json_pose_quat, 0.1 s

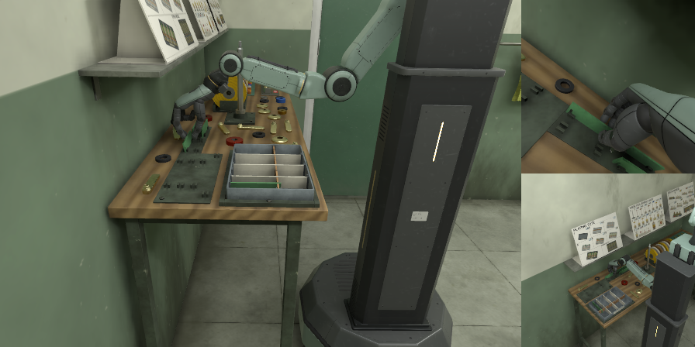R 43 701 34, 0 7 -100, 0 100 7, 15, tips 20 39 149, 31 73 149, 8 73 150, -13 49 80. Base. Camera -1053 483 407, 90 -2 -43, -1 -100 2
{"arm": {"position": [0.043, 0.701, 0.034], "rotation": [0.002, 0.002, 0.999, 0.037], "gripper": 0.015, "thumb": [0.020, 0.039, 0.149], "index": [0.031, 0.073, 0.149], "middle": [0.008, 0.073, 0.150], "ring": [-0.013, 0.049, 0.080]}, "base": [0.000, 0.000, 0.000]}

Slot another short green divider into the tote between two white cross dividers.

{"arm": {"gripper": 0.007, "thumb": [0.020, 0.045, 0.148], "index": [0.031, 0.070, 0.149], "middle": [0.008, 0.068, 0.149]}}
